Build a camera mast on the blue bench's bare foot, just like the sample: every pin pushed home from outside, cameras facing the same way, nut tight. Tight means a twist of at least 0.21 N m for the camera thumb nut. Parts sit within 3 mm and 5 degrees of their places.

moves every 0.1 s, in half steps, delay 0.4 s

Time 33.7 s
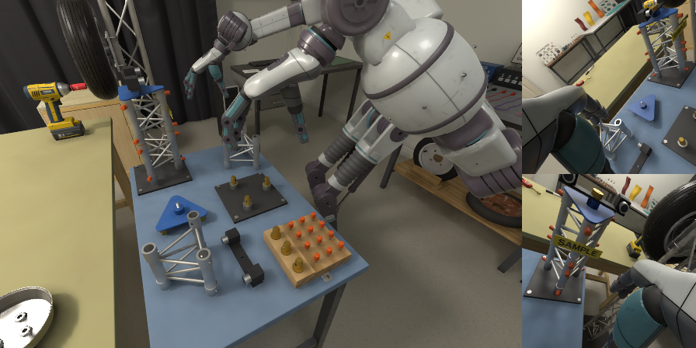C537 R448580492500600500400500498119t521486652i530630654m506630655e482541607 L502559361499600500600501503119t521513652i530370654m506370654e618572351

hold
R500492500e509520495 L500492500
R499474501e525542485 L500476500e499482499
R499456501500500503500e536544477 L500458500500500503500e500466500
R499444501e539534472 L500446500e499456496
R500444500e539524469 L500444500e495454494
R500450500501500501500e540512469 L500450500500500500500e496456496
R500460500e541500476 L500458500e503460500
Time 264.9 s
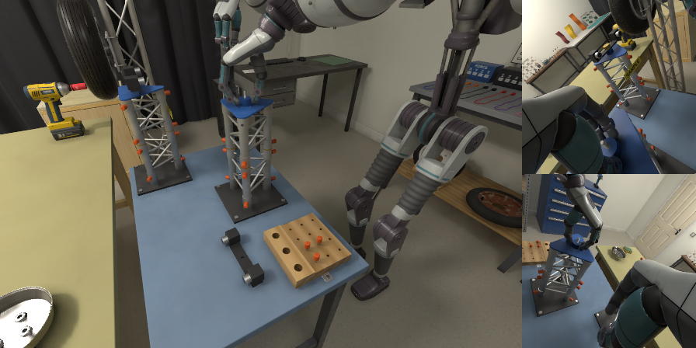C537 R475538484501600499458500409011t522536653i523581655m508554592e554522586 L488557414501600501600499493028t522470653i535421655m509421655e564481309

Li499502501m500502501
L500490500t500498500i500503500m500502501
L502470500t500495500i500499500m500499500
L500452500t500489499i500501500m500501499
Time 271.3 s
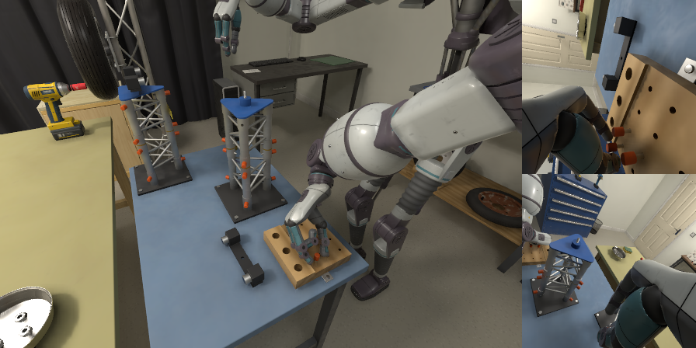C537 R475538484501600499458500409011t522536653i523581655m508554592e554522586 L532632342531571437590499544011t521464653i523420655m509446593e569514310

Lt500494500i500506500
Lt500495500i501506500
Lt500495500i501506500
Lt500499500i501503500
Lt500496498i500505498m500500499
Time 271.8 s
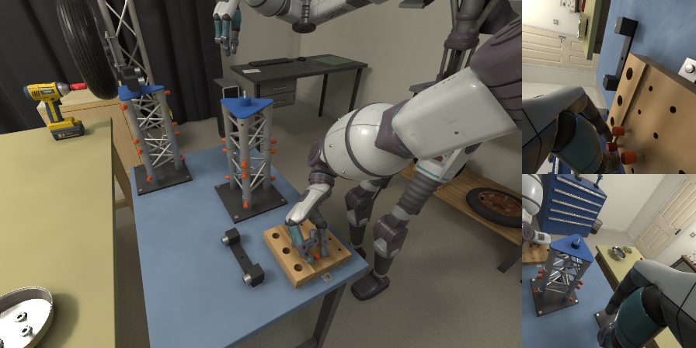C537 R475538484501600499458500409011t522536653i523581655m508554592e554522586 L532632342531571437590500544006t521461654i523424655m509446593e569514309

Lt501493497i501508497m500500496
Lt501490497i501510497
L500496500m500500496
L500476500m500500496
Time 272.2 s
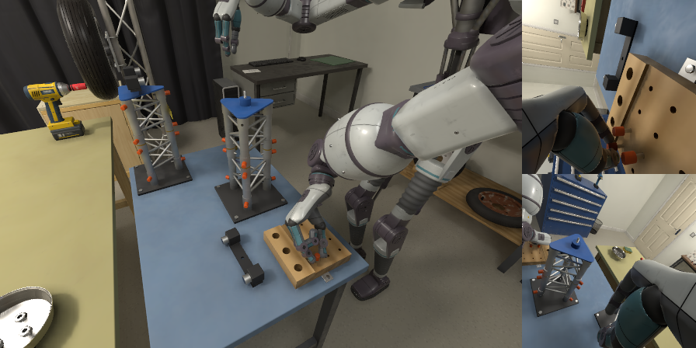C537 R475538484501600499458500409011t522536653i523581655m508554592e554522586 L532631342531571437590500544001t521458654i524427656m509446593e569514309

L500454500500500498500m500500496e500466486
L498442500505498497500m500500496e505454481
L496442499509496495500e514454474
L489448502517492493500m500500496e523456469
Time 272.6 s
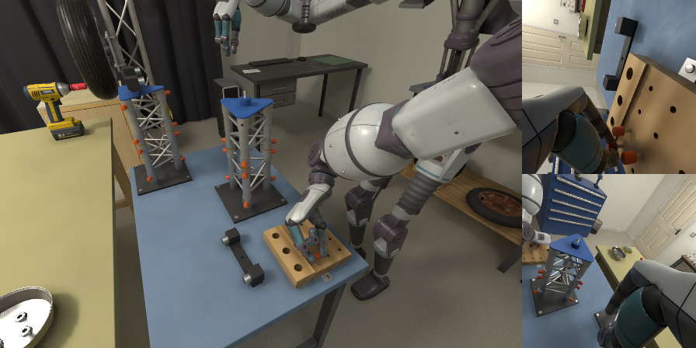C537 R475538484501600499458500409011t522536653i523581655m508554592e554522586 L532631342531571437590500544000t522457653i524428655m509446589e569514309

L483462505528488488500e528462466
L472468512534488487500m500500496
L467474517534488487500
L460476520536490488500m500499497
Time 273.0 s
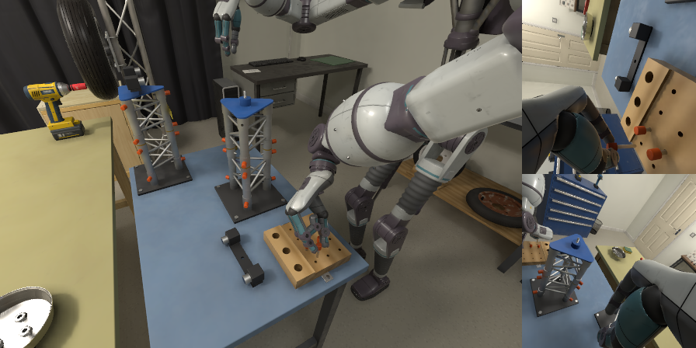C537 R475538484501600499458500409011t522536653i523581655m508554592e554522586 L531620342532573440590497544000t521457653i524428655m509445584e571505305

L458478524536490488500
L457476526536490490500
L455474527538492492500e512490490
L453470527540492492500
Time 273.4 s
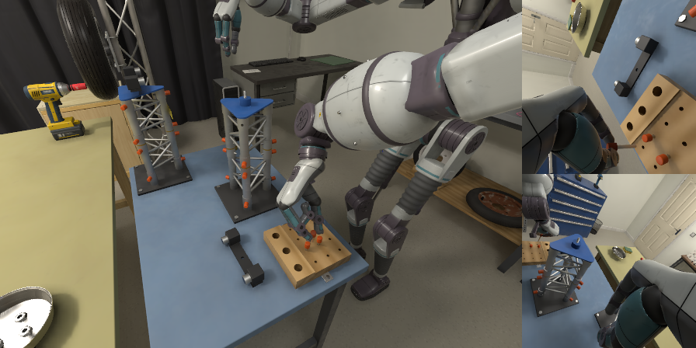C537 R475538483501600499458500409011t522536653i523581655m508554592e554522586 L527613346543581460585479549000t521457653i524428655m509445580e576498299

L451466527540492492500
L451464525537494494500
L450460524537494494500
L448454522539494494500
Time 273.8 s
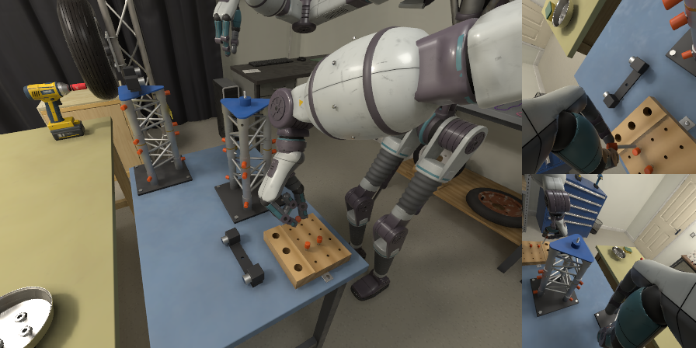C537 R475538484501600499458500409011t522536653i523581655m508554592e554522586 L518608353552584486579459545001t521457653i524428655m509444578e579496296

L448450520539492496500
L450446518539492498500e505506497
L451442516539492498500e502506498
L451436514539492498500e502510500
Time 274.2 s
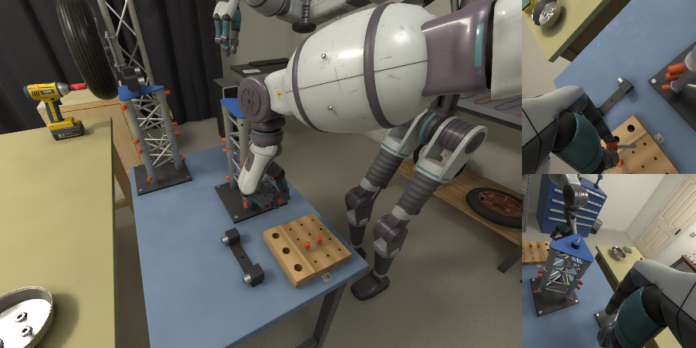C537 R475538484501600499458500409011t522536653i523581655m508554592e554522586 L506598361558580515574441533001t521457653i524428655m509444578e580497295

L453432513538492500500e504512501
L456430511538492500500e504514501
L461434514536490500500e502514500
L474452522530490501500
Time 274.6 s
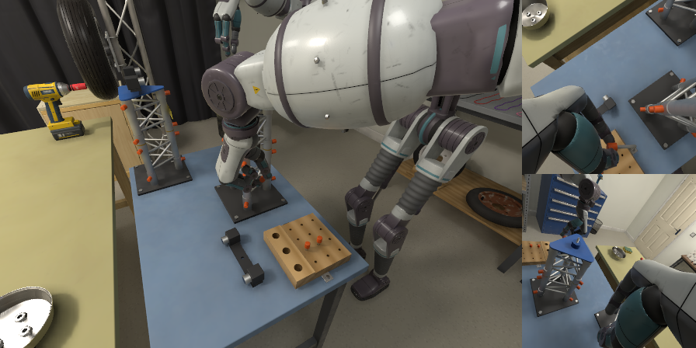C537 R475538484501600499458500409011t522536653i523581655m508554592e554522586 L495585366557571540571432518001t521457653i524428655m509444578e581499295

L487468530524492502500
L496484536514496500500
L501496535t503491498
L502502523
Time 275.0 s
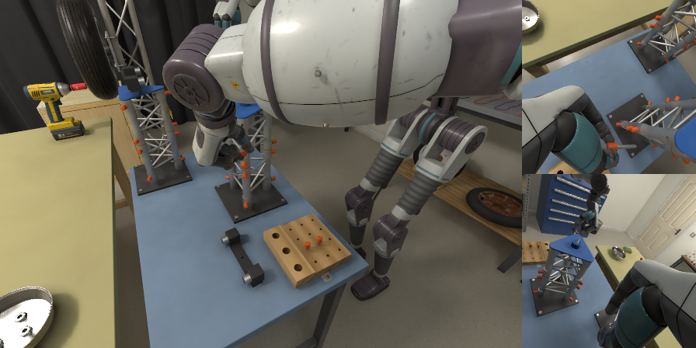C537 R475538484501600499458500409011t522536653i523581655m508554592e554522586 L486571369555559559571429505001t521457653i524428655m509444578e581500296

hold
hold
hold
hold
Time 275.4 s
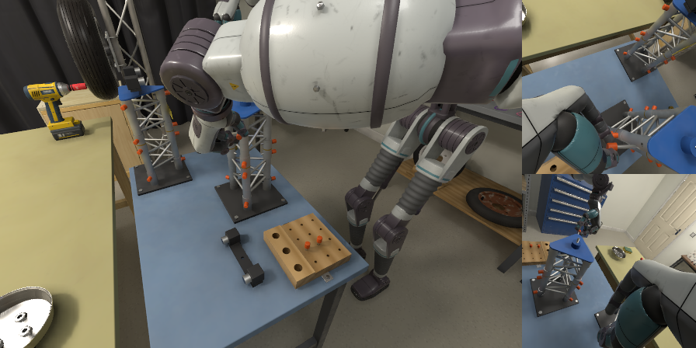C537 R475538484501600499458500409011t522536653i523581655m508554592e554522586 L484566377552552567571430500001t521457653i524428655m509444578e581503296

hold
L497496504
L497494508498500500500
hold
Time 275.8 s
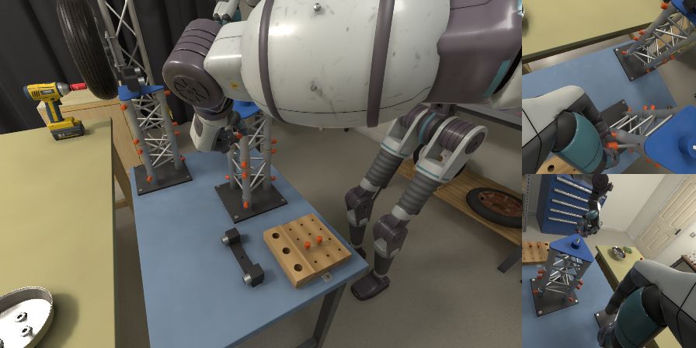C537 R475538483501600499458500409011t522536653i523581655m508554592e554522586 L485566378552552567571430500001t522457653i524428655m509444578e581503296

L501502504
L501506504
L501504506
L501502506
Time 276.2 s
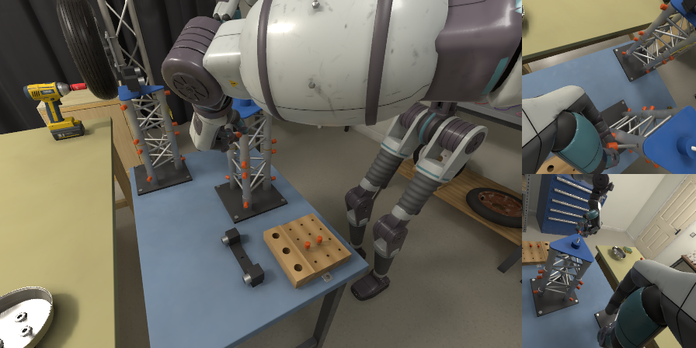C537 R475538484501600499458500409011t522536653i523581655m508554592e554522586 L484565378552553567571430500001t522457653i524428655m509444578e580503296

L501500506
hold
hold
hold
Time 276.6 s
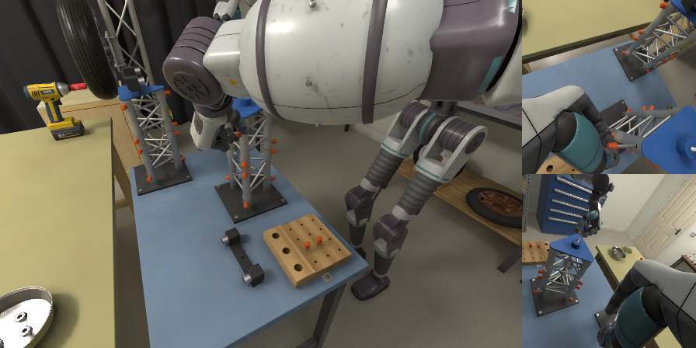C537 R475538484501600499458500409011t522536653i523581655m508554592e554522586 L484566379552553567571429500001t522457653i524428655m509444578e580503297

hold
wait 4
L500500502
L500500514
L502500527
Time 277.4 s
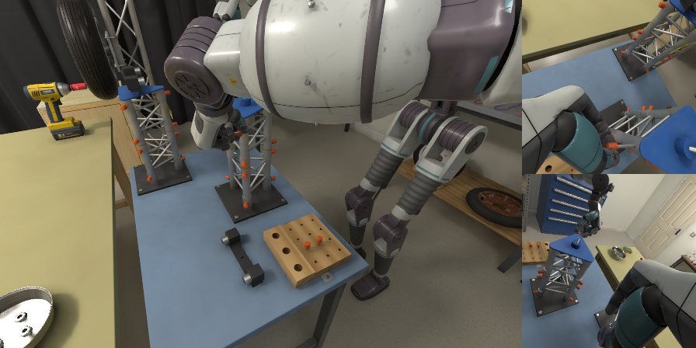C537 R475538484501600499458500409011t522536653i523581655m508554592e554522586 L485566380552553567571429500001t522457653i524428655m509444578e580503297

L503500535e491496507
L502500537e489494508
L503500531t501491497i502510496
L503500521
L500500510502500500500
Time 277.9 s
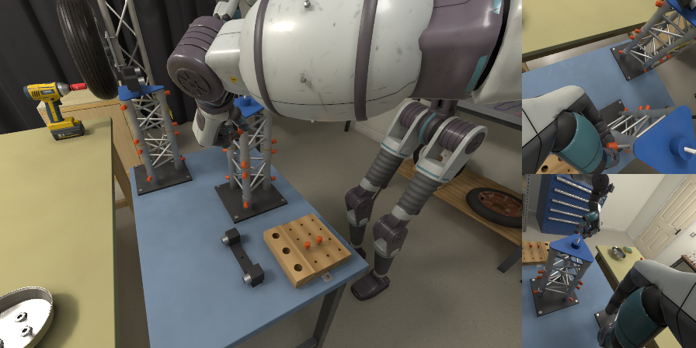C537 R475538484501600499458500409011t522536653i523581655m508554592e554522586 L485566384552553567571429500001t522457653i524428655m509444578e579503298

hold
hold
hold
hold
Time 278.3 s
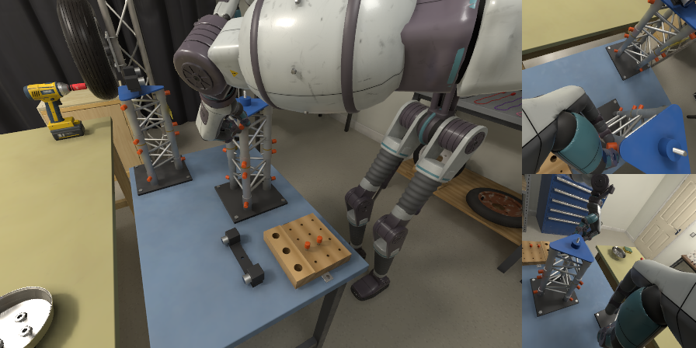C537 R475538484501600499458500409011t522536653i523581655m508554592e554522586 L485566390552553567571429500001t521457653i524428655m509444578e577503299

hold
hold
hold
hold
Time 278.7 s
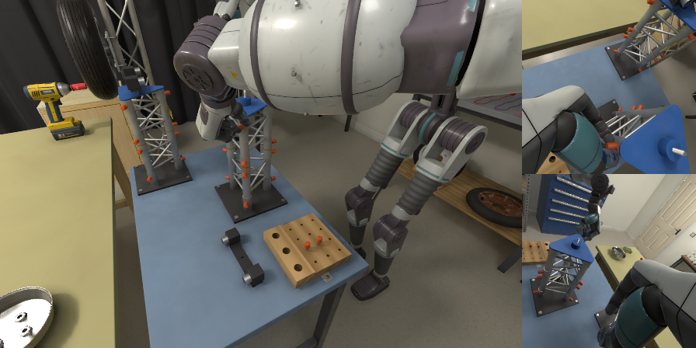C537 R475538483501600499458500409011t522536653i523581655m508554592e554522586 L485566390552552567571430500001t521457653i524428655m509444578e577503299

hold
hold
hold
hold
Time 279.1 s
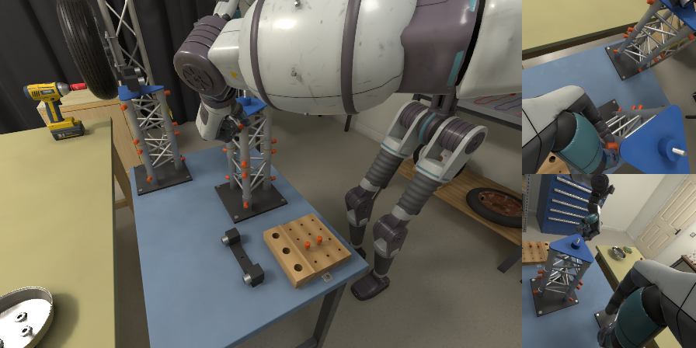C537 R475538484501600499458500409011t522536653i523581655m508554592e554522586 L485566390552552567571430500001t521457653i524428655m509444578e577503299

hold
Lt503491498i501509498
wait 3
Lt502495499i501505499
Lt500499500i500501500
Lt500501500i500499500
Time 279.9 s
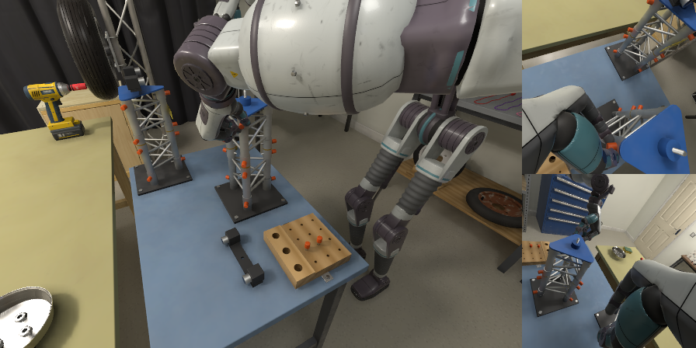C537 R475538484501600499458500409011t522536653i523581655m508554592e554522586 L485566390552552567571430500001t521457653i524428655m509444578e577503299

hold
Lt500501500i500499500
Lt500501500
Lt500505499i499495499
Lt501508500i499491499m500501506
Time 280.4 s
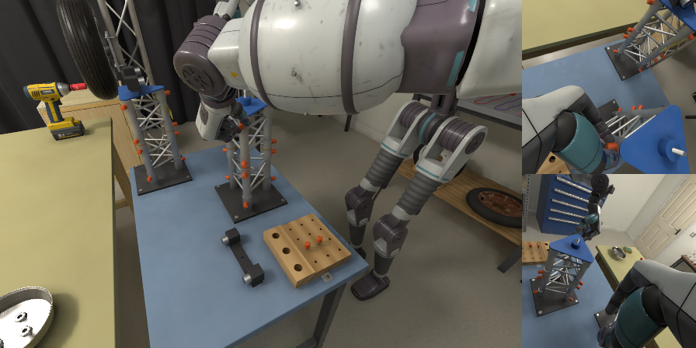C537 R475538484501600499458500409011t522536653i523581655m508554592e554522586 L485566390552552567571430500002t521458653i524427656m509444578e577503299

Li499491499m500501505
Lt501504500i500496500m500501510
L498500488t500501500m500499506
L497500465t500499500i500502500m500499505
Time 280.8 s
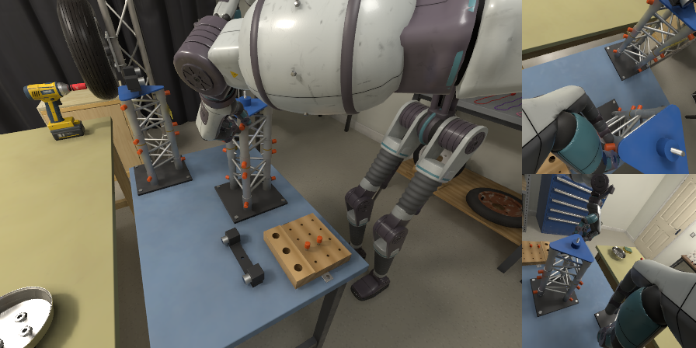C537 R475538484501600499458500409011t522536653i523581655m508554592e554522586 L485566390552552567571430500006t521461653i524424655m509444578e577503299

L497502453497506504500m500500503
L498508459492516511500t500498500m500500503
L502518476487522518500
L508528489487526520500m500500502e500492498
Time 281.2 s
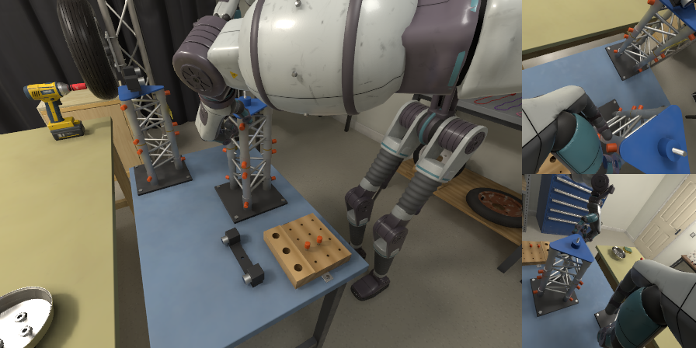C537 R475538484501600499458500409011t522536653i523581655m508554592e554522586 L485566388552552567571430500014t521467653i523418655m509445588e577503299

L513536494485528520500m500500502
L517538493483526520500
L522540491482526521500
L524538490482526521500
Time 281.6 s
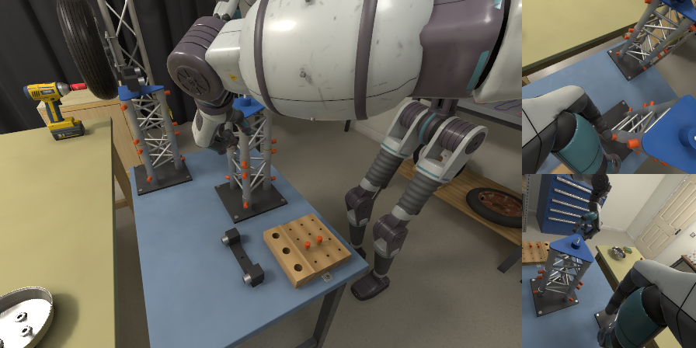C537 R475538483501600499458500409011t522536653i523581655m508554592e554522586 L485569380554562557577437495012t521465653i523419655m509445591e579503298

L524538490482524521500
L526538490483524520500
L530536491481524519500
L530534489480524521500
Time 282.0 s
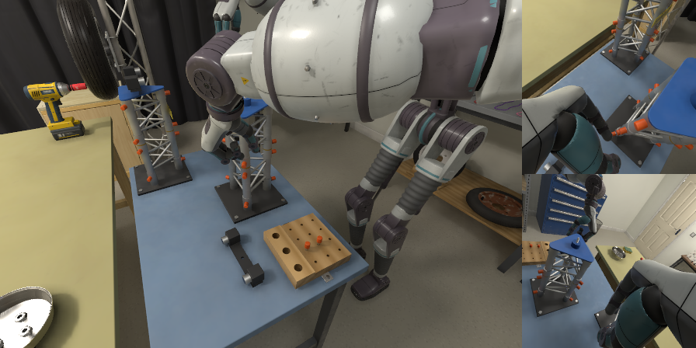C537 R475538484501600499458500409011t522536653i523581655m508554592e554522586 L490580377553578534585450484012t521465653i523419655m509445593e581503296

L531534485480524521500e523492483
L533534485480522521500e523492483
L533530485480522523500
L535532483480522523500
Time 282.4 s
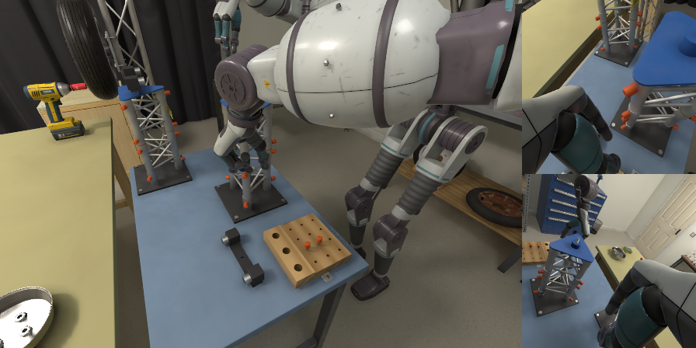C537 R475538484501600499458500409011t522536653i523581655m508554592e554522586 L495587374545588516588459476012t521465653i523419655m509445593e584503294

L535530483480522521500
L535530481480522521500
L537530482482522523500
L540530480482520523500
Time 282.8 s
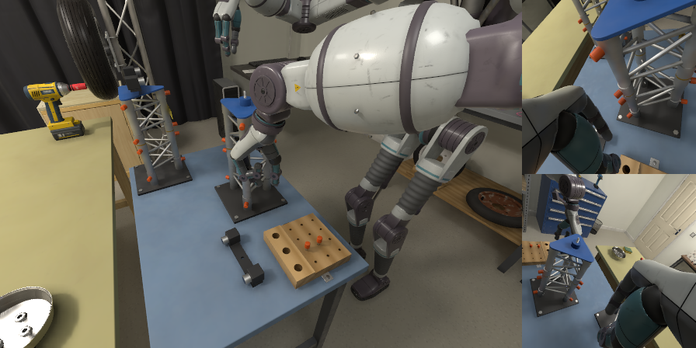C537 R475538484501600499458500409011t522536653i523581655m508554592e554522586 L501595370531595495589470466012t521465653i523419655m509445593e589502290

L538530478480520523500
L538530480480522525500
L538530480482522525500
L540530478482520525500e555520483
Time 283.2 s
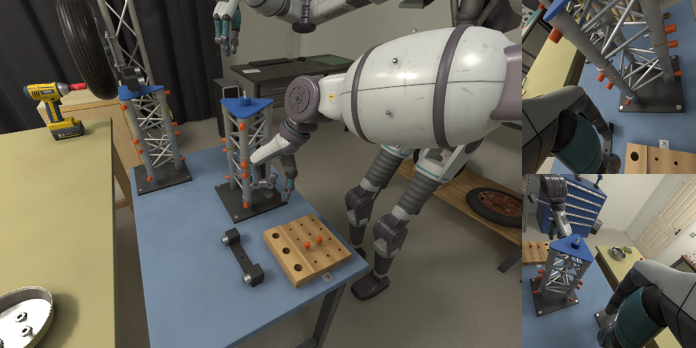C537 R475538484501600499458500409011t522536653i523581655m508554592e554522586 L509602364509597476587481454012t521465653i523419655m509445593e600505285

L542530476482520525500
L540530478484520526500
L540534476484520526500
L540538476484522526500
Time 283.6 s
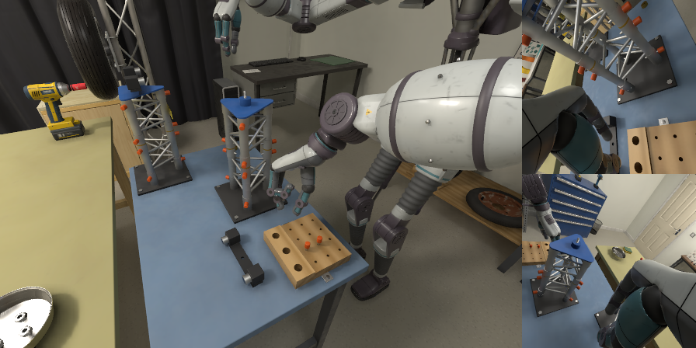C537 R475538484501600499458500409011t522536653i523581655m508554592e554522586 L516608360489593464582488444012t521465653i523419655m509445593e608509282

L536542479484520526500
L531546483486518524500
L522548487489514518500
L511548494494510511500e517530509
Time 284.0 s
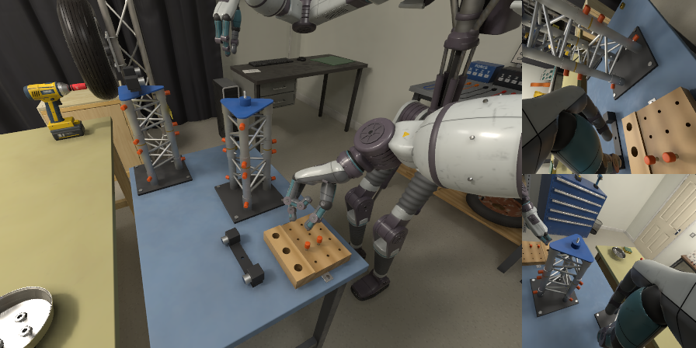C537 R475538484501600499458500409011t522536653i523581655m508554592e554522586 L525615354463582456573496432012t521465653i523419655m509445593e626516279

L502546498497506506500e500526510
L500542500e496524510
L500528500e495518507
L500512500e497508504
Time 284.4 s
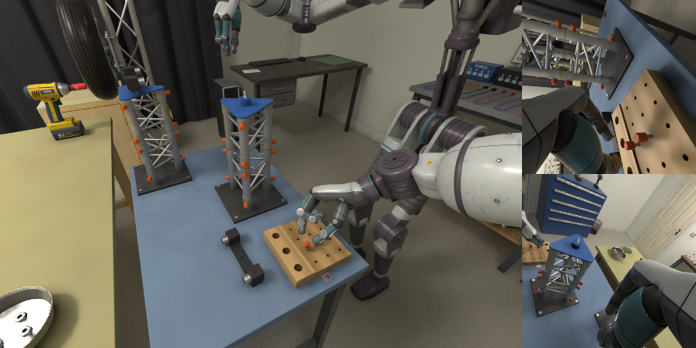C537 R475538484501600499458500409011t522536653i523581655m508554592e554522586 L529624351448572454566500425012t521465653i523419655m509445593e634522279

L500502500e500502502
Le500500502
hold
hold
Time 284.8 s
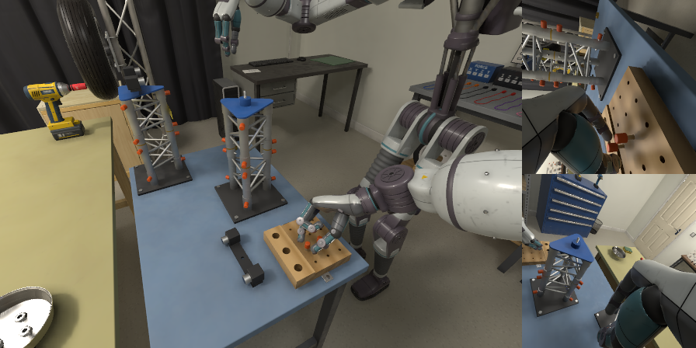C537 R475538484501600499458500409011t522536653i523581655m508554592e554522586 L529631351447571454565500424012t521465653i523419655m509445593e634527281

L498500500500500502500t500499500
Lt500496500i500504500
hold
Lt500496500i501504500
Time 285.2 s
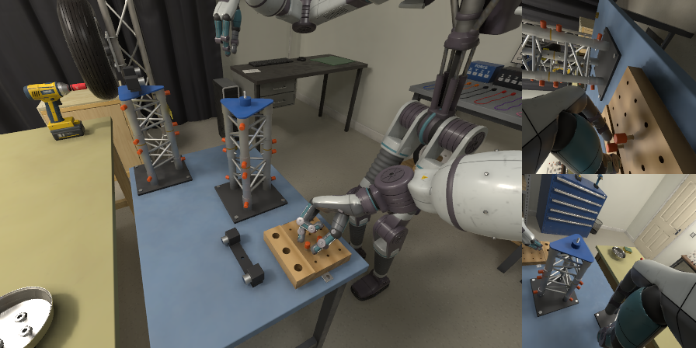C537 R475538484501600499458500409011t522536653i523581655m508554592e554522586 L529631351447571454565500424012t521465653i523419655m509445593e634527281

Lt500496500i501504500
Lt500496500i501504500
Lt500496500i500504500
Lt500496500i500504500
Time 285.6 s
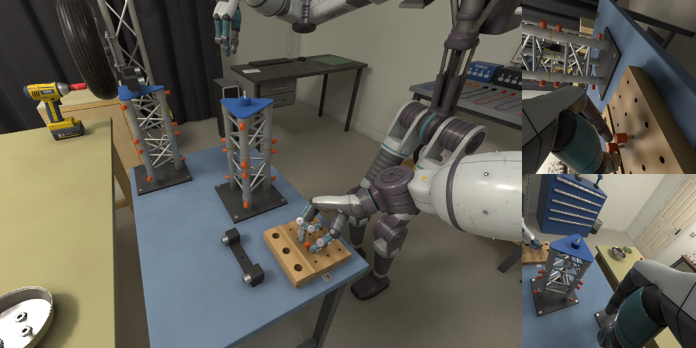C537 R475538484501600499458500409011t522536653i523581655m508554592e554522586 L529631351446571454565501424007t522461653i523423655m509445593e634527281

Lt500499499i500502499
Lt500495498i501505498m500500498
Lt501492497i502508497m500501496
L498496498i501508498
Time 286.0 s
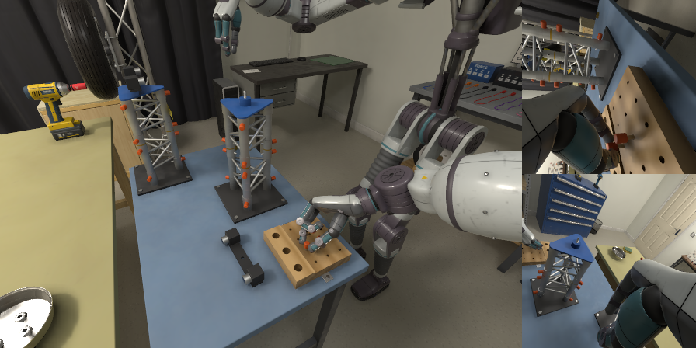C537 R475538484501600499458500409011t522536653i523581655m508554592e554522586 L529631351446571454565501424002t522458653i524426655m509445593e634527281

L498476500m500500496
L500456500m500500496
L500444500500502502500m500500496e508466487
L500440502499502506500m500500496e512470488
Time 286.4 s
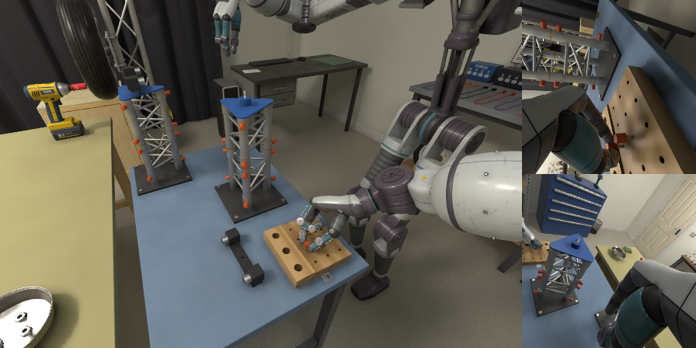C537 R475538484501600499458500409011t522536653i523581655m508554592e554522586 L529631351446571454565501424000t522457653i525427654m509446590e634527281

L493434503497502518500e524486492
L491432509495502530500m500500496e529502497
L487428518492502535500
L484424524490504537500m500500496
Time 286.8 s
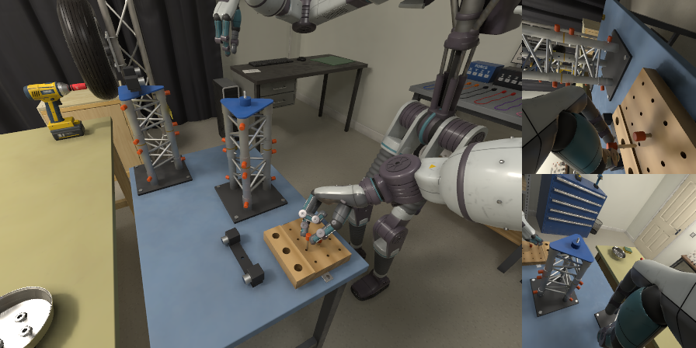C537 R475538484501600499458500409011t522536653i523581655m508554592e554522586 L528619351444569455564502423000t522457653i524427655m509446585e636521279

L487426532490504537500
L488430537488504537500e496522510
L491434545486504536500t500493498m500499499e484526512
L492436549486502536500e479534515
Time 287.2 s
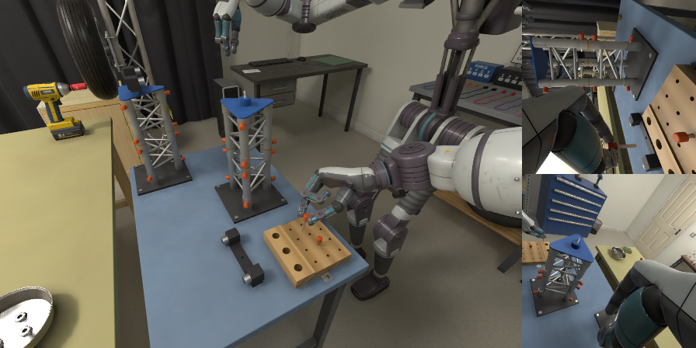C537 R475538484501600499458500409011t522536653i523581655m508554592e554522586 L526605354431555453562511422000t522457652i524427655m509446581e640522278

L495442556486502536500e474542520
L495444558484502536500e470544524
L498450562484500536500e465550529
L499454569484500536500e460554534
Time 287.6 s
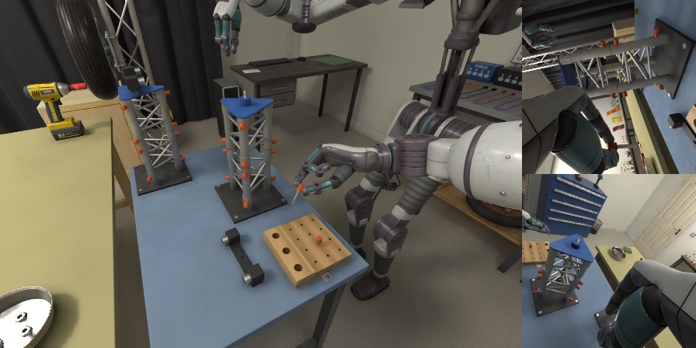C537 R475538484501600499458500409011t522536653i523581655m508554592e554522586 L523589362418531451556519419000t521457652i524427655m509445579e640526280

L500460573484500536500e455558539
L502466577484498536500e452562547
L505472584482498536500e449566555
L504478590482498534500e448566560
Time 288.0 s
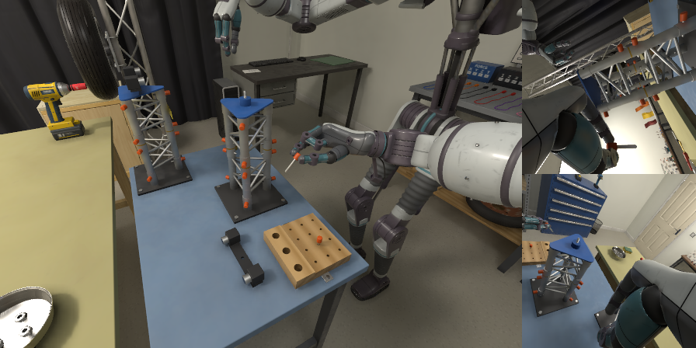C537 R475538484501600499458500409011t522536653i523581655m508554592e554522586 L522576375413504450549524416000t521457652i524427655m509445579e634535285

L507486594484498534500e445568568
L508490599484496534500e446566574
L508500601485496532500e446564583
L508506603485496532500e448560587
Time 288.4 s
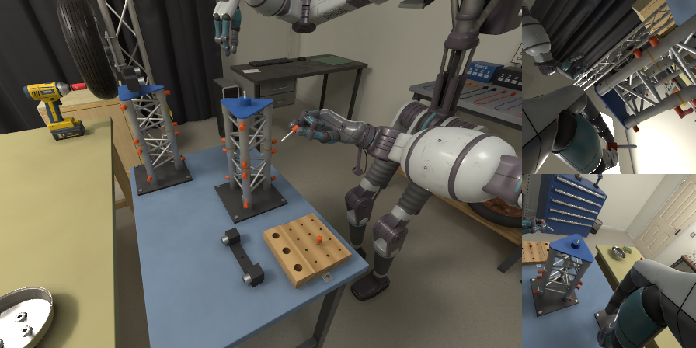C537 R475538484501600500458500409011t522536653i523581655m508554592e554522586 L523567394417472451543526413000t521457652i524427655m509445579e621551298

L506516600485496530500e451556589
L504520592487496528500e456548586
L496520564490498523500
L486516534491498517500
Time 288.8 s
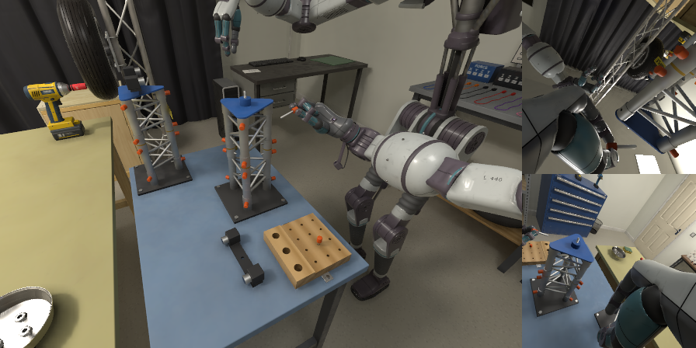C537 R475538484501600500458500409011t522536653i523581655m508554592e554522586 L525565416429447453539526412000t521457652i524427655m509445579e609565315

L478508509494498509500
L475502492
L483500491
hold
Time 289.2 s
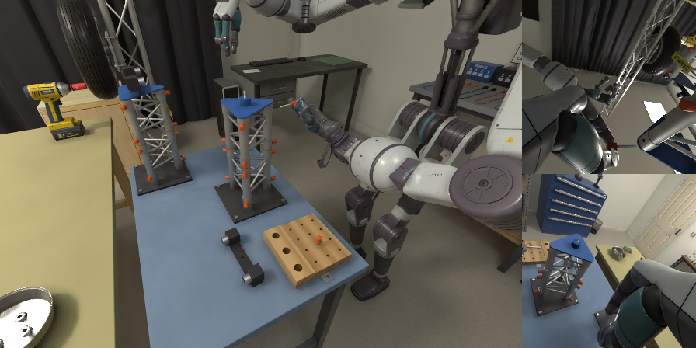C537 R475538484501600499458500409011t522536653i523581655m508554592e554522586 L525568430440433456537526411000t521457652i524427655m509445579e603572328

L500500500
hold
L498500498
L497502495500504502500
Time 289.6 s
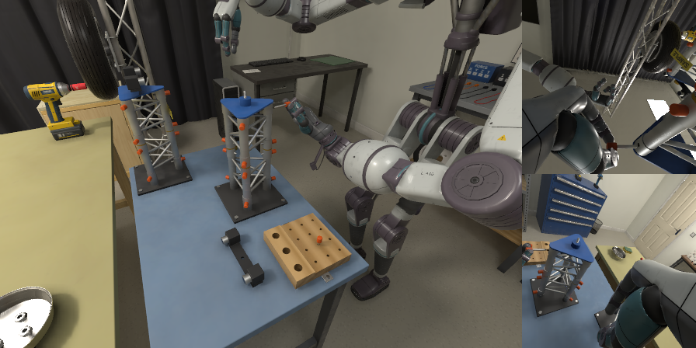C537 R475538483501600499458500409011t522536653i523581655m508554592e554522586 L521569430442431456537526411000t521457652i524427655m509445579e600572330

L497504495500508502500
L496502497
L496500497
L496496499
L494496499t502493498i501508497
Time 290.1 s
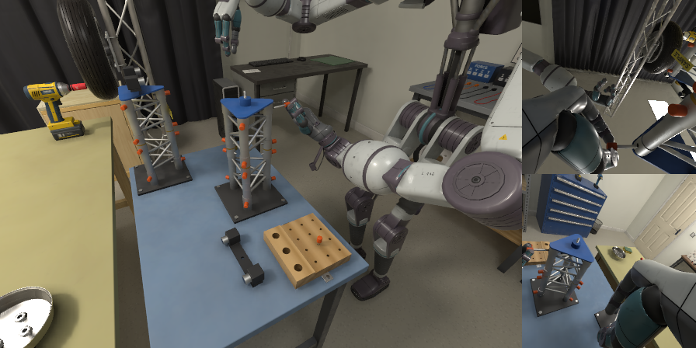C537 R475538484501600499458500409011t522536653i523581655m508554592e554522586 L521569429442431458534526410000t521457652i524427655m509445579e600571329

L494498499
L494502497
hold
hold
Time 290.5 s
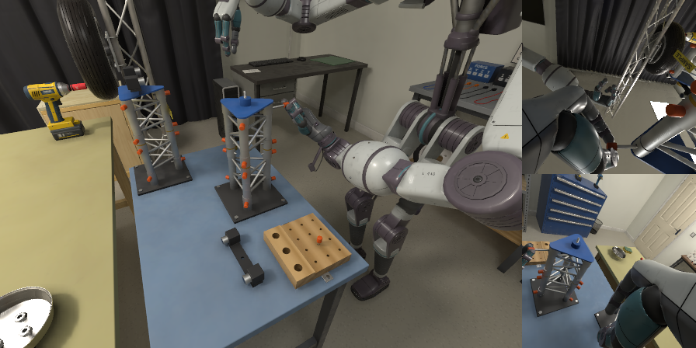C537 R475538484501600499458500409011t522536653i523581655m508554592e554522586 L520569429441431459534526409000t521457652i524427655m509445579e600571329

hold
hold
hold
hold
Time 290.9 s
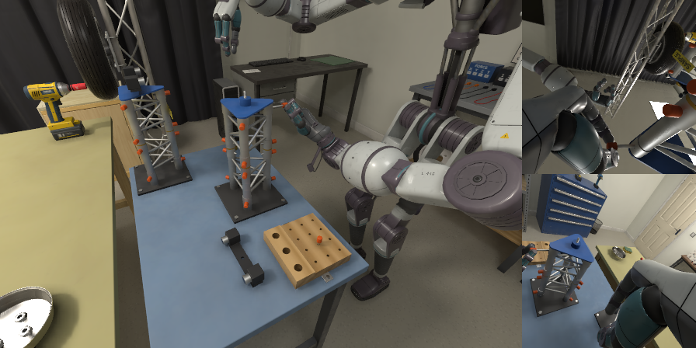C537 R475538484501600499458500409011t522536653i523581655m508554592e554522586 L519569429441431459534526409000t522457652i524427654m509445579e599571329

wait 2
L498500500
L489500494
L478500488e486490498
L470500485
L468500485500498502500
L474500488
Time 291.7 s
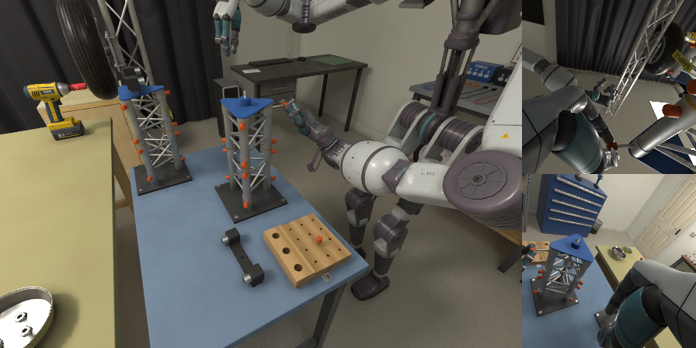C537 R475538484501600499458500409011t522536653i523581655m508554592e554522586 L519569429441431459534526409000t522457652i524427654m509445579e599571329

L481500493
L490500496
hold
hold
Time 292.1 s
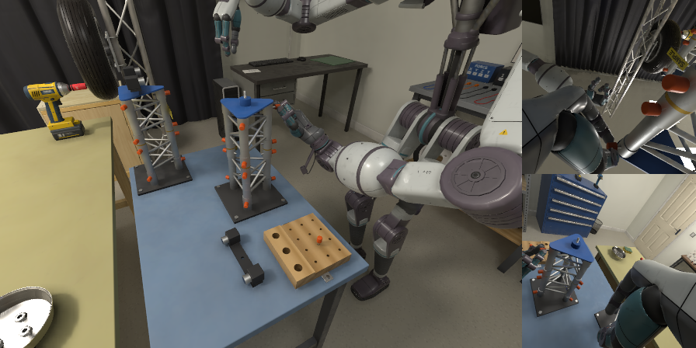C537 R475538484501600499458500409011t522536653i523581655m508554592e554522586 L512569425442430458534526410000t522457652i524427654m509445579e597569328

hold
hold
hold
hold
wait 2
